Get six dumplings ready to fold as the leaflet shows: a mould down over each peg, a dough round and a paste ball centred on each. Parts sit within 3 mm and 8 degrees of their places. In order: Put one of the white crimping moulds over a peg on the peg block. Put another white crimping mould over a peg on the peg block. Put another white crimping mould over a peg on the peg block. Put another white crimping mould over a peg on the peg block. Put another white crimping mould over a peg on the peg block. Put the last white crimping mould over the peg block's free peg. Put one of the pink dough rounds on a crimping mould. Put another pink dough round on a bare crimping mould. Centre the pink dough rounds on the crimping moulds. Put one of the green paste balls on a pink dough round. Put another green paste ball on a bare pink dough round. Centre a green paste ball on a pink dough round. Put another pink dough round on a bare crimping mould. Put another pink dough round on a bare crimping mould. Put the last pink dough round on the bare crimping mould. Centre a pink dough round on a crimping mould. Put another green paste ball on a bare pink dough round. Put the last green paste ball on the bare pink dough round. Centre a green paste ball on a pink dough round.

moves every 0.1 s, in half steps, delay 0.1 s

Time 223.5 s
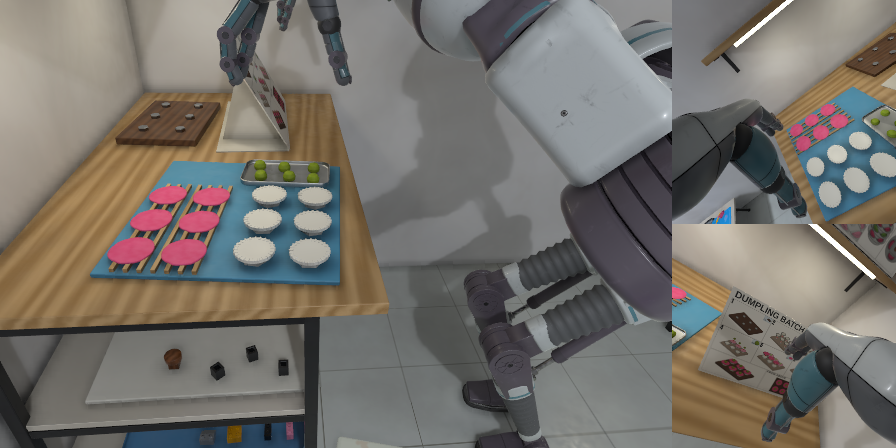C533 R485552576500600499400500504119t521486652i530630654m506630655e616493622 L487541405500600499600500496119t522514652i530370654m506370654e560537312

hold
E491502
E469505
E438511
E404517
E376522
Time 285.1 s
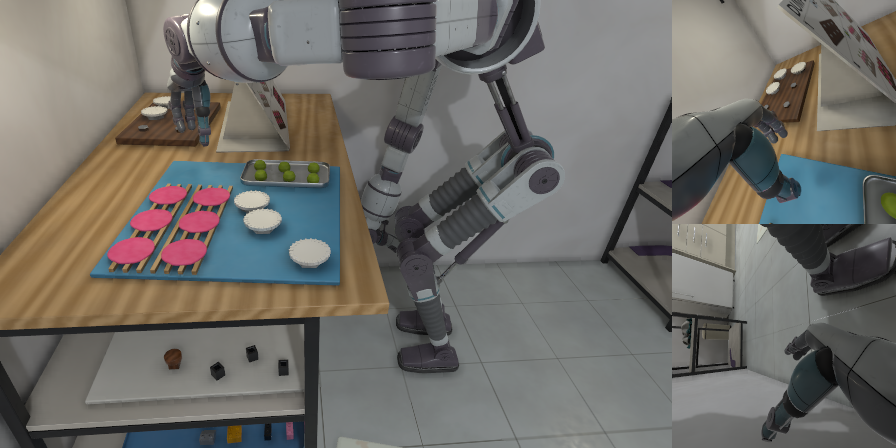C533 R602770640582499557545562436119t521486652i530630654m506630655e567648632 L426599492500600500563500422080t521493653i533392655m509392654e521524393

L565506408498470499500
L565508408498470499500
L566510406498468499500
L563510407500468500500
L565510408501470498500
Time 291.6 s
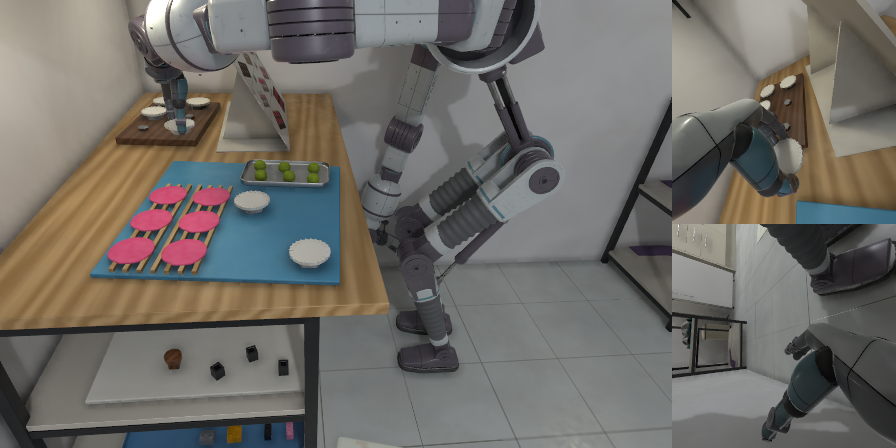C533 R602770640583500556544562436119t521486652i530630654m506630655e567648632 L407601518501600500537500407064t522484653i534400654m509399654e494524413

L459500599499522502500e428512585
L464498602500516500500e439506582
L480500604e445504579
L490500605501502503500e457492570
L500502604501500503500e460494569
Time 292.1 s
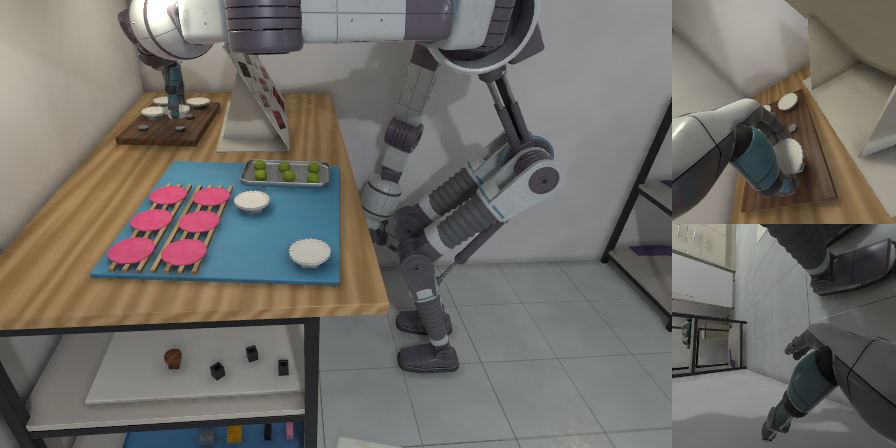C533 R602770640583500556544562436119t521486652i530630654m506630655e567648633 L398601545501600500523499403064t522484653i534400654m509399654e475527435

L503502599e468492564
Re498500499 L505514579
L503522555
L503526527
L499514509
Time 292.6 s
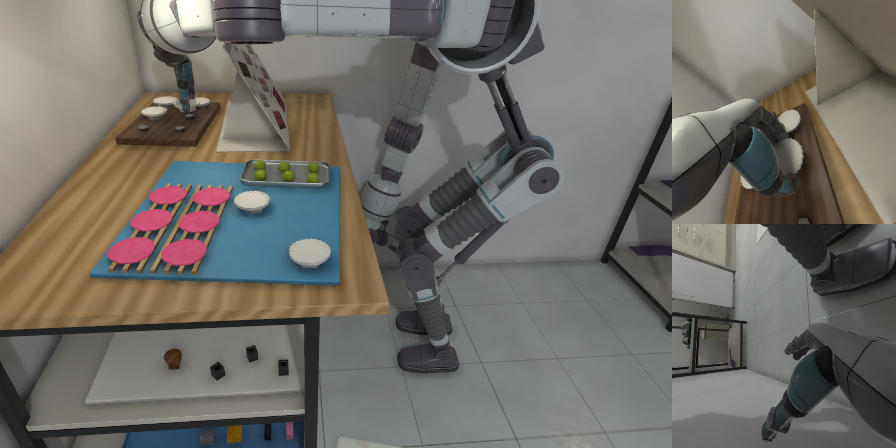C533 R602770640582500557545562436119t521486652i530630654m506630655e567648633 L398604565500600499523499403064t522484653i534400654m509399654e467526451

L501506498
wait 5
L500500500
hold
hold
L500502500t500485498
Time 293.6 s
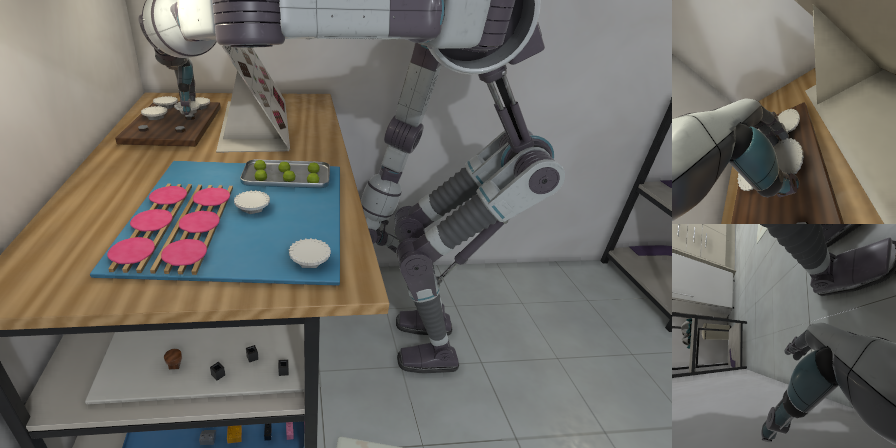C533 R602770640582499557545562436119t521486652i530630654m506630655e567648633 L398606566500600500523500403064t522484653i534400654m509399654e466528451

L502506501
L502510501
L500512500
L500512500
L500512500
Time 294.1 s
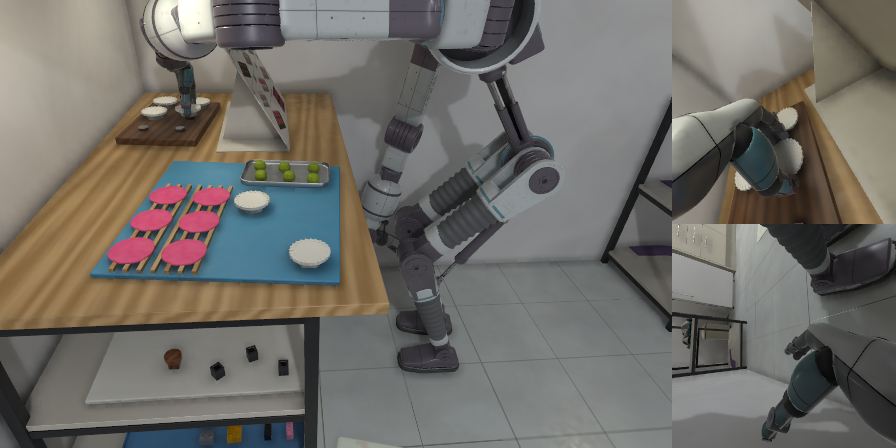C533 R602770640582499557545562436119t521486652i530630654m506630655e567648633 L398608566500600500523500403064t521484653i534400654m509399654e466529452

L500510500
L500510500
L500508500
hold
hold
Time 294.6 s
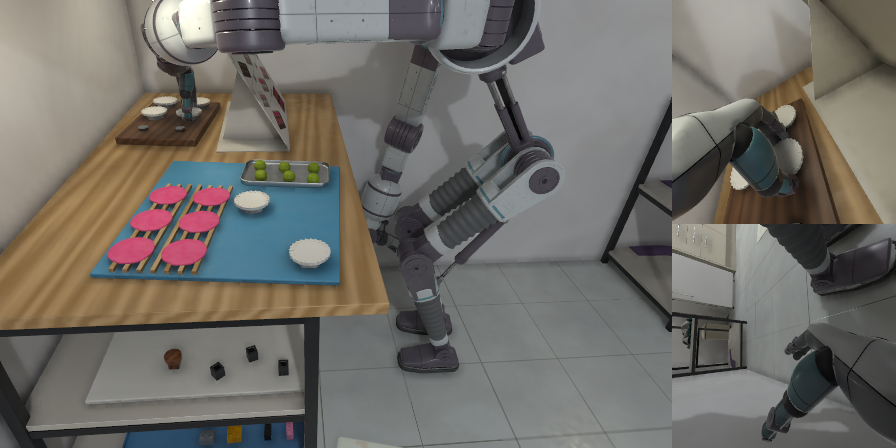C533 R602770640582499557545562436119t521486652i530630654m506630655e567648633 L399611566500600500523500403064t521484653i534400654m509399654e466530452

hold
L498502499
L499506497e499496502
L499508497
hold
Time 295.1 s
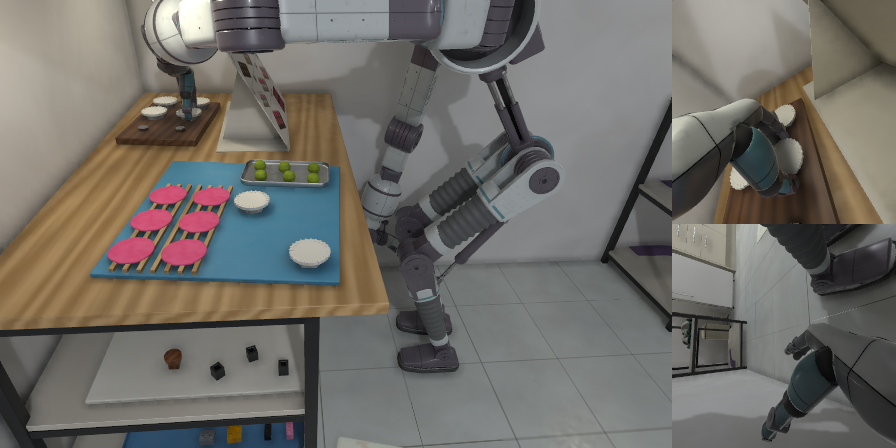C533 R602770640582499557545562436119t521486652i530630654m506630655e567648633 L399611566500600500523500403064t521484653i534400654m509399654e466530452

L500500500
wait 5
Lt500491500i499505500m500504500
Lt500499500i500501500m500501500
Lt500501500i500499500m500499500
L498502499
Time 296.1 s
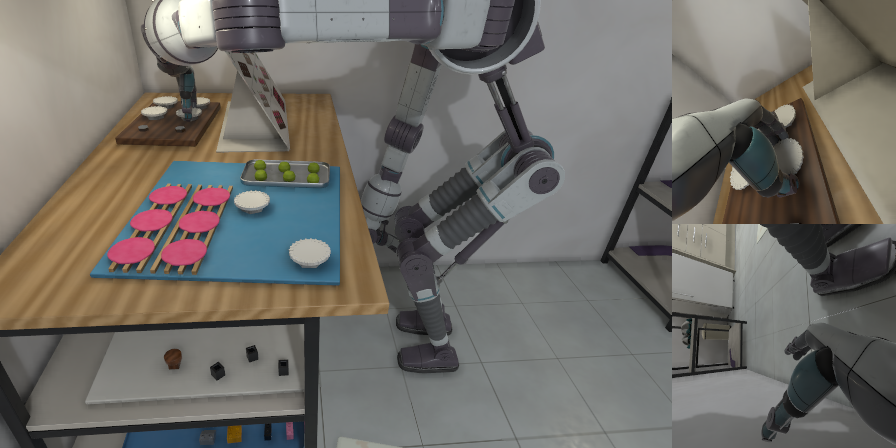C533 R602770640582499557545562436119t521486652i530630654m506630655e567648633 L399611566500600500523500403066t521485653i534399655m509399654e466530452

Li500499500m500499500
Lt500501500i500499500m500499500
Lt500504500i500496500m500496500
Lt500508500i500492500m500493500
Lt500506500i500495500m500495500
Lm500498500
Li500501500
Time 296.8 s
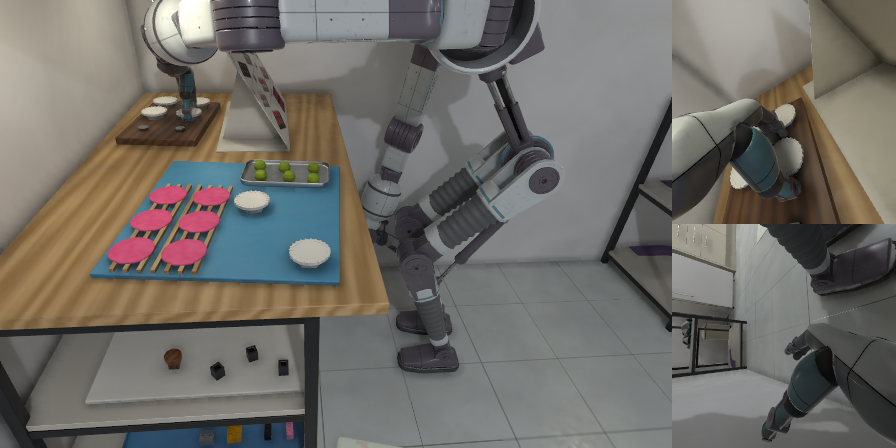C533 R602770640582499557545562436119t521486652i530630654m506630655e567648633 L398611566500600500523500403080t521492653i534391655m509392654e466530452

hold
L500498500
L500496500
L500490500
L500482500
L500472496
L498458483500504500500
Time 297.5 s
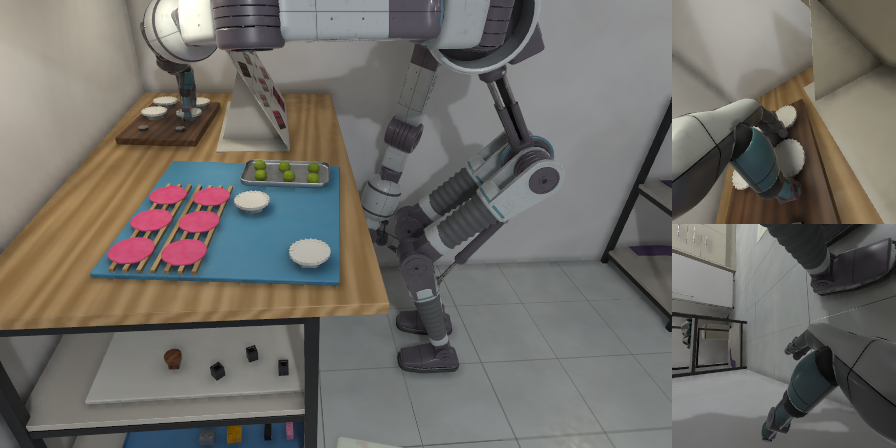C533 R602770640582499557545562436119t521486652i530630654m506630655e567648633 L398609566500600500523500403081t521493653i534392655m509391654e466529452

L496452459500508500500
L492462426500512500500e521494455
L492478401500514500500e528502443
L496490391501514498500e534512437
L507500391499514497500e536514438
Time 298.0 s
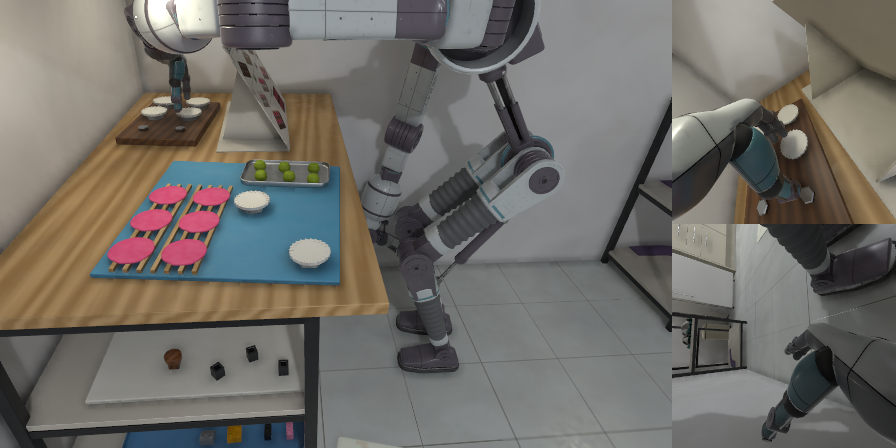C533 R602770640582499557545562436119t521486652i530630654m506630655e567648633 L397600552499600500515500401081t521493653i534392655m509391654e471527442

L522504393498514499500e540514435
L537506396498514499500e546510432
L544506399499514497500e551506432
L551504403499514497500
L558506404498514499500
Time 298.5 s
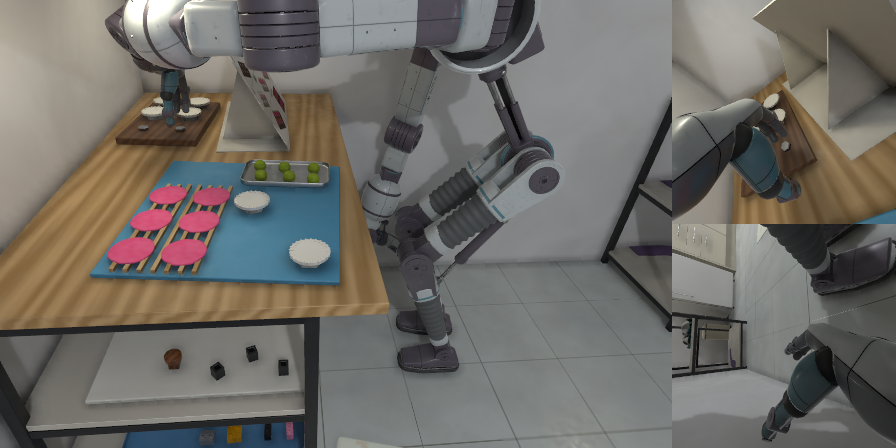C533 R602770640582499557545562436119t521486652i530630654m506630655e567648632 L404600524499600500502500400081t521493653i534392655m509391654e483530424

L559506405498514499500e564506433
L562506409499516497500e562504441
L564508410499514497500e566504441
L565508411499512497500e570504443
L567508412499508497500e577504443
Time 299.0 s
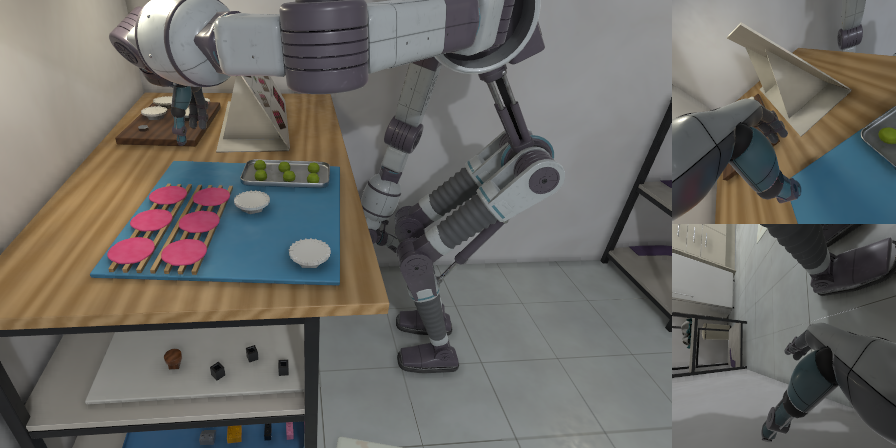C533 R602770640582499557545562436119t521486652i530630654m506630655e567648632 L420601500499600500489500401081t521493653i534392655m509391654e501532406

L568506414e579502446
L569508413e585502448
L569506413e588502451
L569506413e590502455
L569506413e589504461
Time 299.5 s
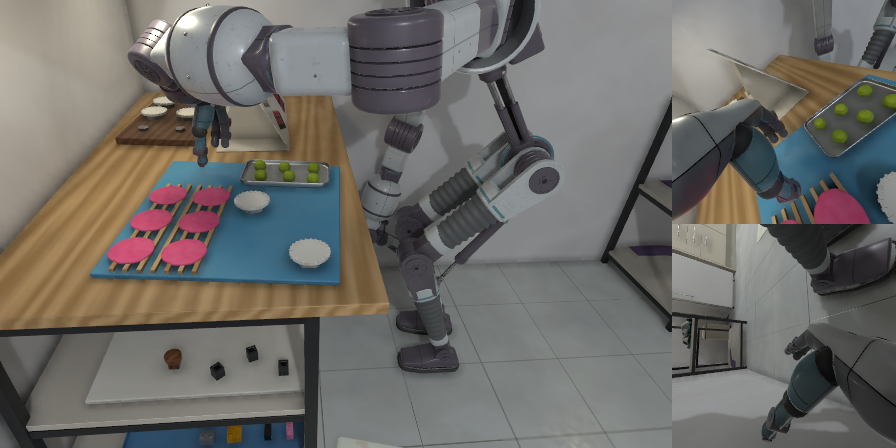C533 R602770640582499557545562436119t521486652i530630654m506630655e567648632 L437602479499600500486500401081t521493653i534392655m509391654e524533392

L569506413e589502466
L568508414
L564508421
L552506433
L538504450
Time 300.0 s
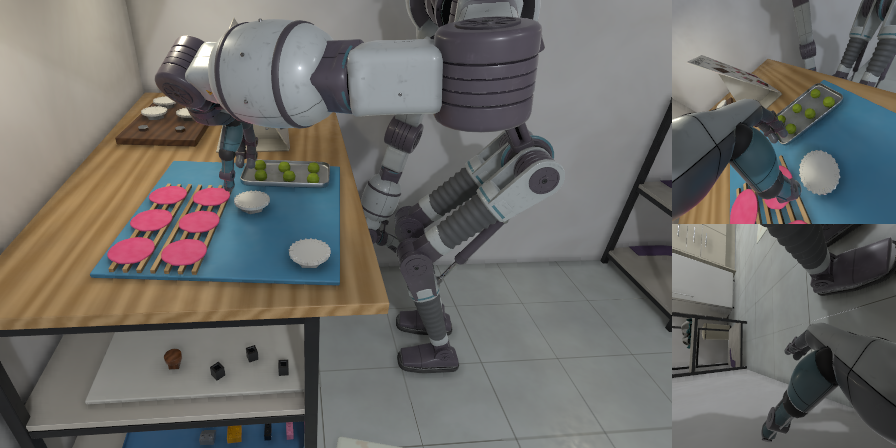C533 R602770640582499557545562436119t521486652i530630654m506630655e567648632 L457604455499600500486500401081t521493653i534392655m509391654e548533383

L521504471
L511504485
hold
L501500498
hold
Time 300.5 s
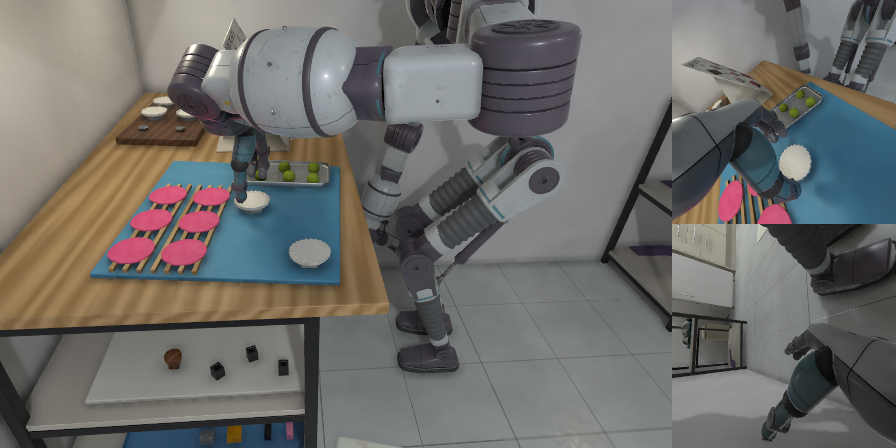C533 R602770640582499557545562436119t521486652i530630654m506630655e567648632 L463605447500600500486500401081t521493653i534392655m509391654e556534381

L500500500
L500506500
L502522501
L502534501
L502536501
L502528501t500497500i500503500m500503500
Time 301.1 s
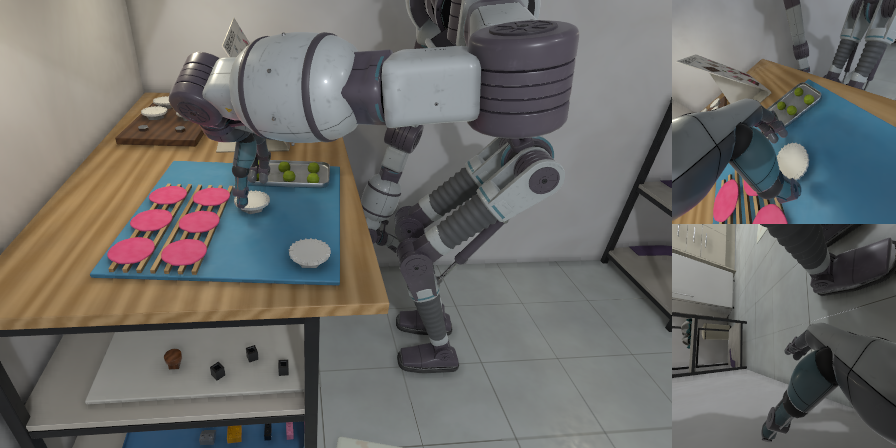C533 R602770640582499557545562436119t521486652i530630654m506630655e567648632 L463609447500600500486500401081t521493653i534392655m509391654e556534382

L500518500t500495500i500502500m500502500
L500510500t500498500i500501500m500501500
Lt500499500i500501500m500501500
hold
Lt500498500
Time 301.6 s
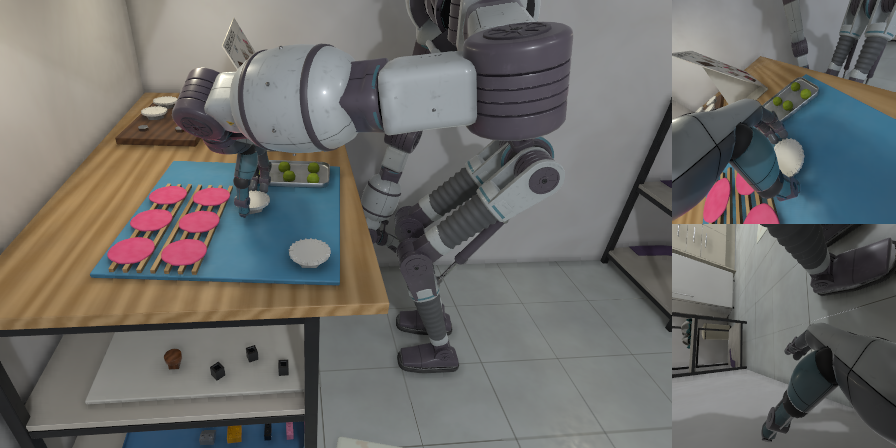C533 R602770640582499557545562436119t521486652i530630654m506630655e567648632 L463613447500600500486500401075t522489653i534394655m509394654e555535382

Lt500495500i500504500m500504500
Lt500492500i500508500m500507500
Lt500490500i500510500m500510500
Lt500501500i499500500m500505500
Lt500496500i500501500m500500499
Lt500489500i500503500m500502499
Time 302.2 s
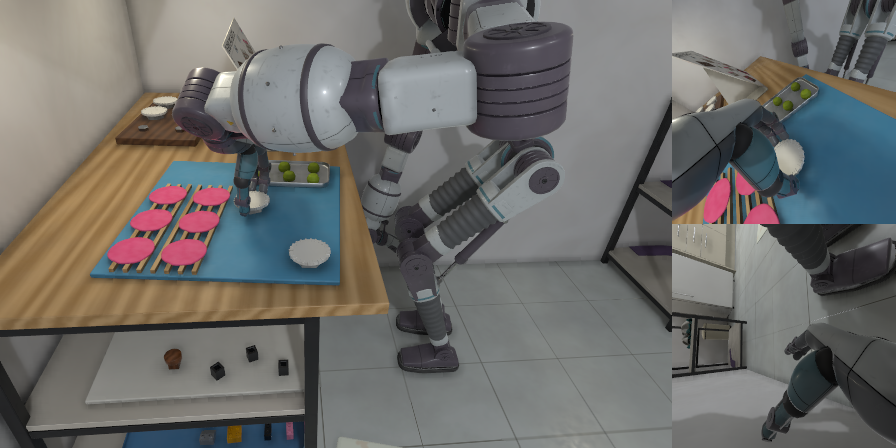C533 R602770640582499557545562436119t521486652i530630654m506630655e567648632 L463613447500600500486500401066t522487653i533399655m509400655e555535382

Lt501483499i500506500m500505499
Lt501486499
Lt501486498i499509499m500508499
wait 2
Lt501485499
hold
L500486500
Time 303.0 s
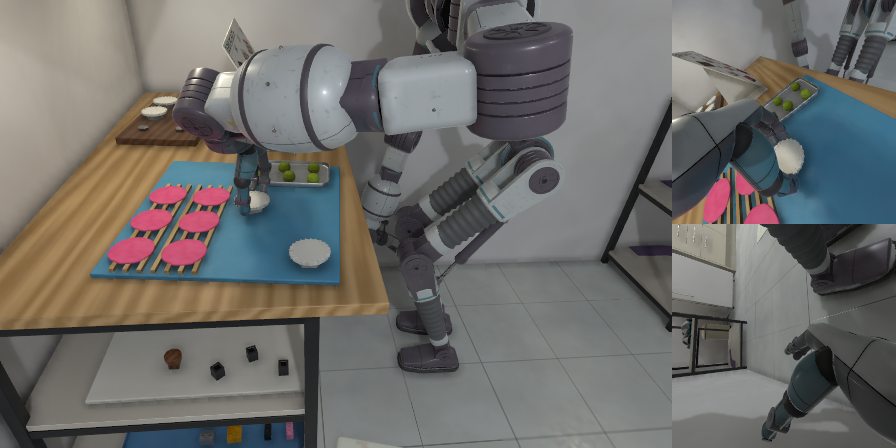C533 R602770640582499557545562436119t521486652i530630654m506630655e567648632 L463613447500600500486500401064t522484653i534400655m509400654e555535382

L499466502
L488448514500498500500
L472442532500494500500
L450456554500490500500
L431478571500486500500e426494517
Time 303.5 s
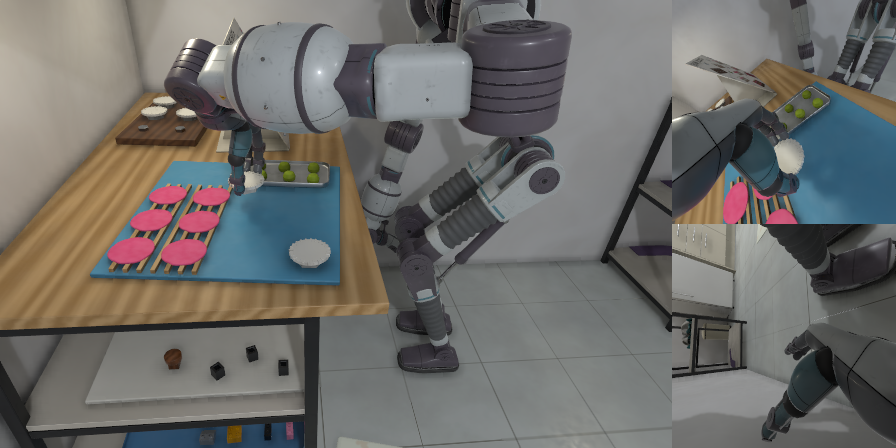C533 R602770640582500557544562436119t521486652i530630654m506630655e567648632 L459602452500600500489500401064t522484653i534400655m509400654e553534382

L422494580500486500500e415490523
L423498582500486500500
L425500582500486500500
L425500582501486503500
L425500582501484503500
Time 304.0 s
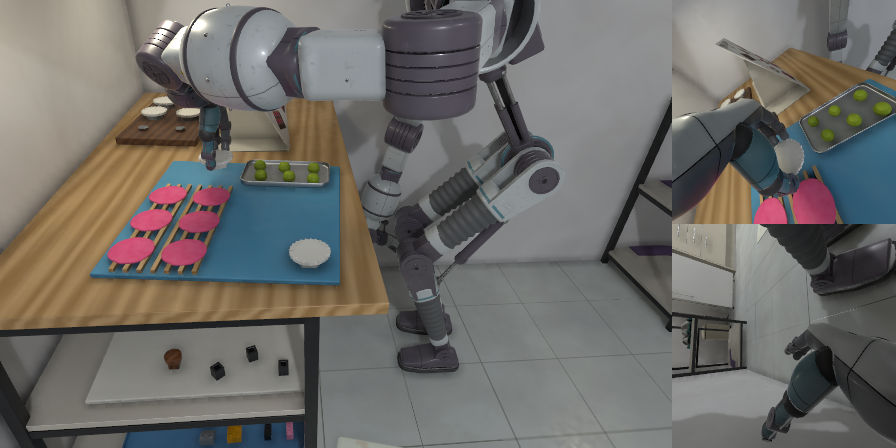C533 R602770640583500557544562436119t521486652i530630654m506630655e567648633 L439601473501600499501499400064t522484653i534400655m509400654e531532389

L424500583501484503500e420494542
L423500582501486503500e420492546
L423500582501486503500e424494548
L424502581501484503500e422498555
L425500582501484503500e426496557
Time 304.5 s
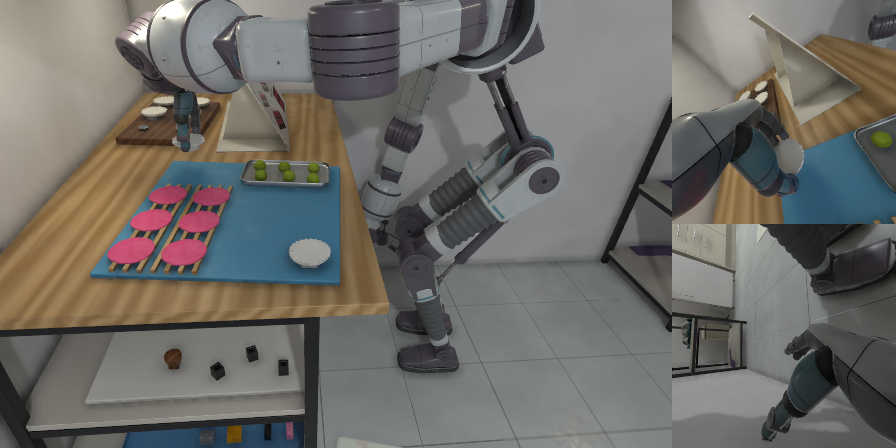C533 R602770640583500556544562436119t521486652i530630654m506630655e567648633 L418601494501600500515499401064t522484653i534400655m509400654e509531400

Re499500497 L424500581501486503500e428496560
L423500582501486503500e431496564
L423500582501484503500e433492568
L424502581501484503500e432496574
L424500581501486503500e438496575
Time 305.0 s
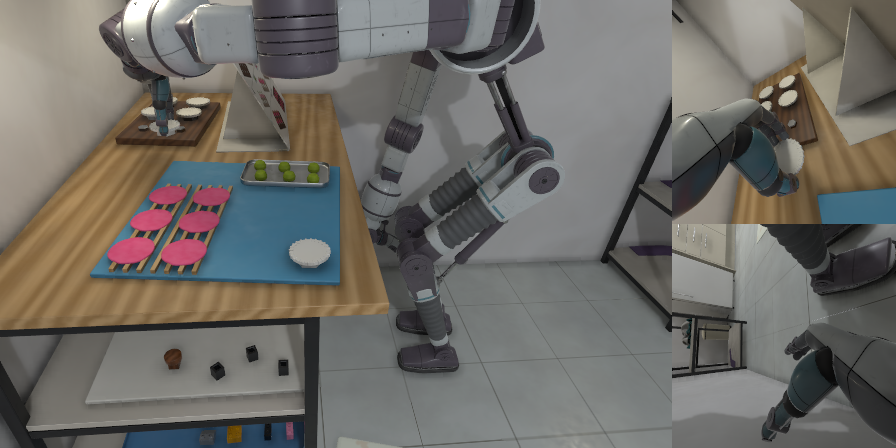C533 R602770640583499556544562436119t521486652i530630654m506630655e567648632 L400601514501600500527499404064t522484653i534400655m509400654e489530418

L424500583501486503500e441500579
L425502582501484503500e443498583
L428506576499484502500e447500585
L440512560499488502500e463502569
L459522543501490503500
